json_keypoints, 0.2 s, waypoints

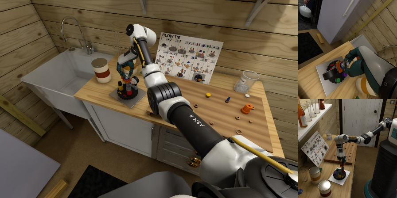R 652 -125 1102, 3 3 -100, 33 94 3, 17, tips 15 31 124, 24 63 125, 6 62 125, -10 43 56, -22 42 51. Base. Head -21 48. Camera 67 -31 1548, 62 -24 -75, -36 -93 0
{"arm": {"points": [648.7, -128.6, 1222.1, 645.7, -142.5, 1101.6, 657.9, -108.1, 1102.8], "thumb": [15.0, 31.0, 124.4], "index": [23.7, 63.0, 124.7], "middle": [5.9, 62.0, 125.2], "ring": [-10.1, 42.8, 55.9], "little": [-21.8, 41.6, 51.0]}, "base": [0.0, 0.0, 0.000], "head": [-0.367, 0.839]}

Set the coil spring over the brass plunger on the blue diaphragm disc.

{"arm": {"points": [649.5, -128.1, 1218.9, 646.1, -143.3, 1098.3, 659.2, -106.3, 1099.7], "thumb": [15.2, 28.7, 124.4], "index": [23.7, 65.2, 124.8], "middle": [6.0, 64.1, 125.2], "ring": [-9.6, 41.6, 57.0], "little": [-21.0, 40.8, 51.7]}, "base": [0.0, -0.2, 0.000], "head": [-0.364, 0.838]}
